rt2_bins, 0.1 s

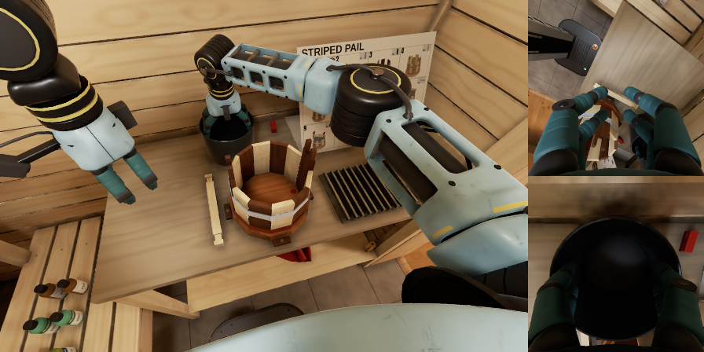R 632 -47 918, 20 0 -98, 0 -100 0, 107, tips 18 -62 132, 19 61 133, -19 63 132, -19 -64 132. L 367 128 1071, -1 0 -100, 87 50 0, 21, tips 18 18 131, 19 -18 131, -19 -19 131, -19 18 131. Base. Head -15 54. Camera 124 -18 1363, 56 -15 -81, -26 -96 0

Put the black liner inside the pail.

0 128 128 129 128 128 128 0 128 127 128 128 129 127 128 129 128 128 128 128 128 128 128 128 128 128 208 128 128 128 128 128 128 128 128 128 128 128 128 128 128 128 128 128
